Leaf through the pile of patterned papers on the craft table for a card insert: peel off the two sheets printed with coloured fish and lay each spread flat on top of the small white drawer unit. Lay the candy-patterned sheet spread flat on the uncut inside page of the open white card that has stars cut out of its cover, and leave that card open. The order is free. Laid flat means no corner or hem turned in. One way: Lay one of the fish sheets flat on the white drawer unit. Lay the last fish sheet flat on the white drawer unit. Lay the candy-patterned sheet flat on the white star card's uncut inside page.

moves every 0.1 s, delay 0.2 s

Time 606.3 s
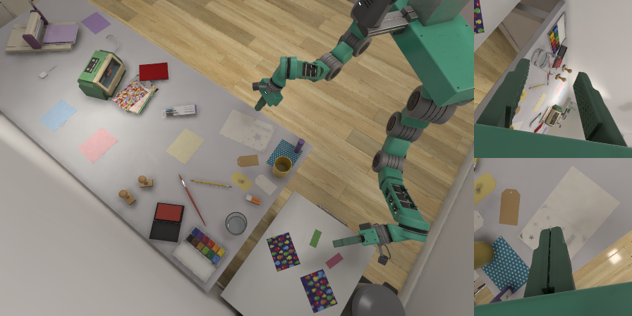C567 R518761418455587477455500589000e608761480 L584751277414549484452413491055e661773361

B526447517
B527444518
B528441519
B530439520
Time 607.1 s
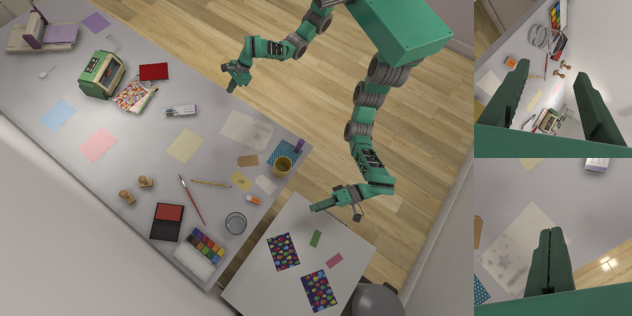C567 R486761441458587473446500584000e570761511 L567751308416549475454413486055e635773399

B534430523
B534429523
B534429523
B535429524
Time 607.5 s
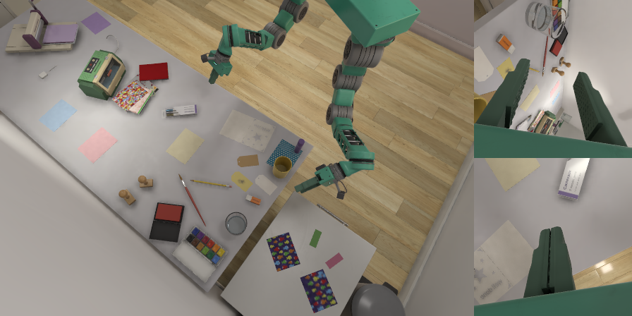C567 R465761454460587470440500580000e545761528 L554751326418549469455413483055e617773421

B535430523
B534431523
B534431523
B533431523
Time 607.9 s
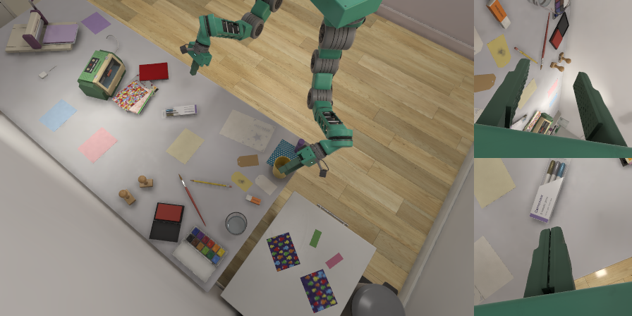C567 R443761465462587468435500576000e517761545 L541751344420549464456413480055e597773442

B532433522
B532435521
B531438520
B529440520
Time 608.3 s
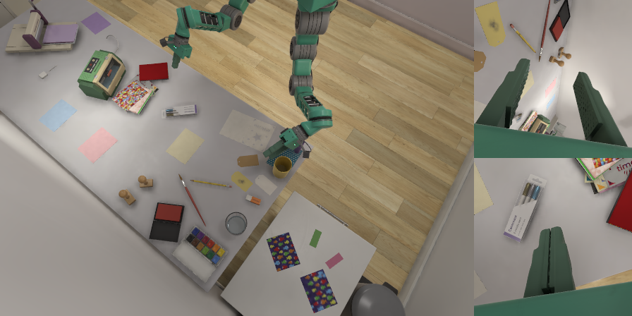C567 R421761474464587465430500571000e490761559 L526751360423549459457413477055e576773462

B528442519
B526446518
B525448517
B523452516
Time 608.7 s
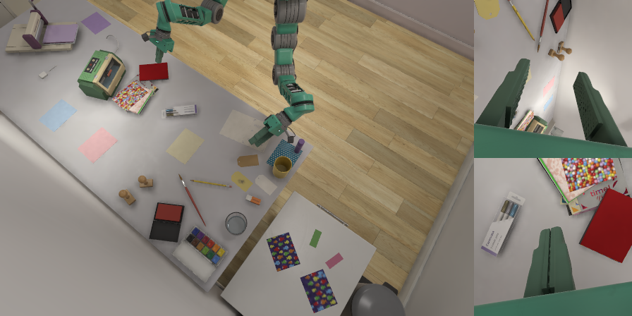C567 R401761482466587463426500567000e465761570 L513751373425549455459413474055e556773478

B521456514
B519460513
B517464512
B516467511
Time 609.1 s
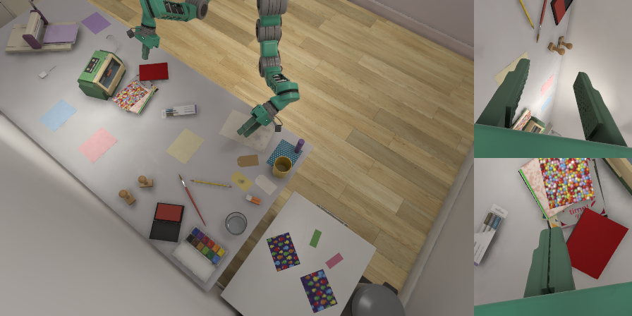C567 R385761486468587462423500564000e444761578 L502751383427549451460413473055e540773490

B514472509
B511476508
B509481506
B506486505
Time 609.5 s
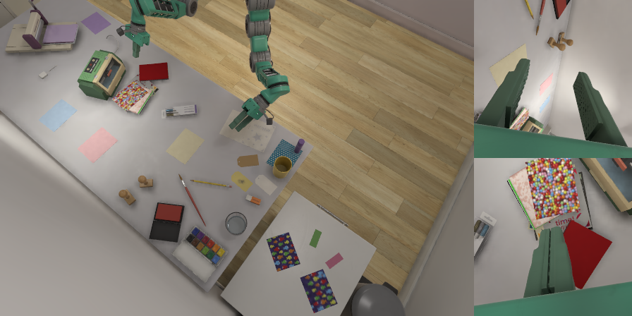C567 R375761489469587461421500562000e430761583 L494751389429549449461413471055e528773498

B504491503
B502495502
hold
hold
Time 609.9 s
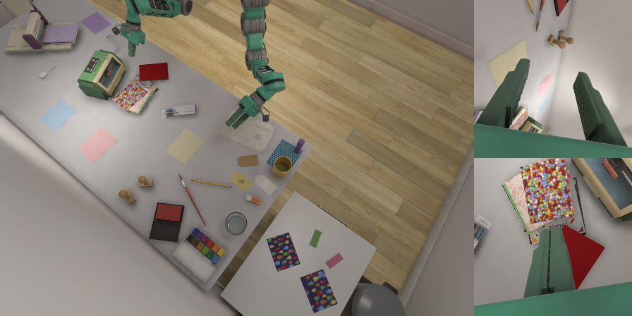C567 R371761490469587460421500561000e423761585 L491751392430549448461413471055e523773502

R499502498 L490499507500503500500
R496505496 L477498516500506501500
R493508494499500501500 L462497526500510501500
R492508493 L454497531500512502500
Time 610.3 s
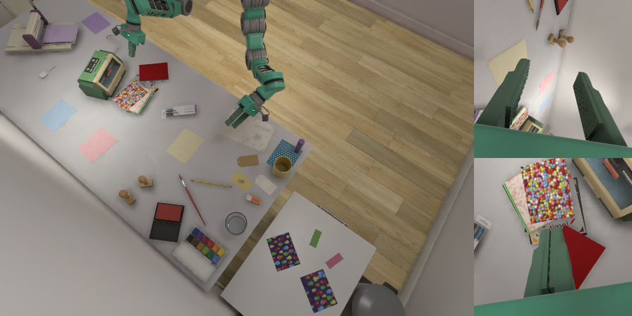C567 R371762489470587460420500561000e423761585 L489751393429549450461413472055e523773502

R492510491498500501500 L449496535499513502500
R491511490498500501500 L447496538499514502500
R490513489 L447495541499515502500
R489514488498500501500 L448495542500515502500
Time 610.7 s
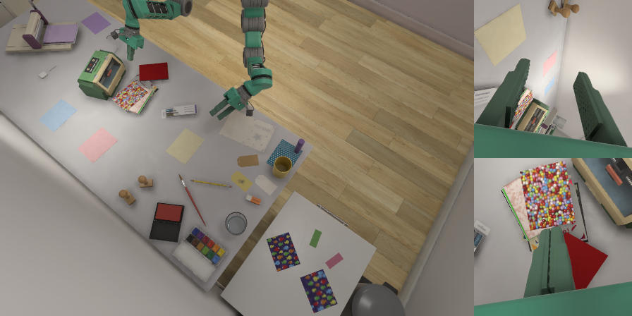C567 R368765486469586459421500561000e422761584 L472750405421547460459412478055e519774506

R489515487498500502500 L450495544500515502500
R488515487498500502500 L452496546500514502500
R488516487498500502500 L454496548499514502500
R487517487 L455496549499514502500
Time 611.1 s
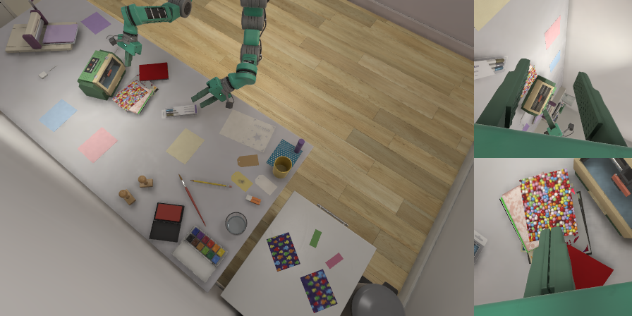C567 R363771481467584457421500561000e421763583 L450747423413544478457410488055e515775513

R488517487498500501500e498500498 L456497550500515502500e495505509
R488518487498499501500e497503498 L456499549500515502500e496503504
R489517488498499502500 L454505545500515501500
R489516489498500502500 L451512538500516501500
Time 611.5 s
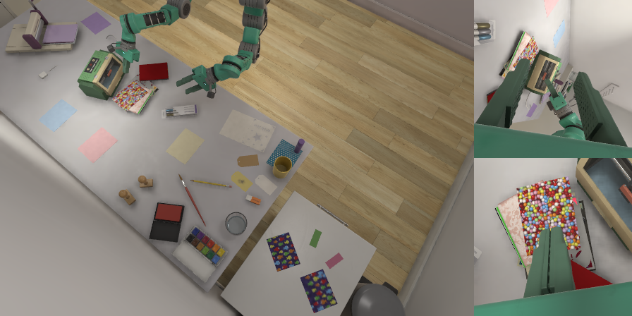C567 R359777477466583455421500561000e420763582 L435746439410542492458409496055e514776516

R489515490 L449522527500516501500
R490515490498500501500 L449530516500515501500
R490515491498500501500 L451536505500514501500
R492515492 L453541499500513500500
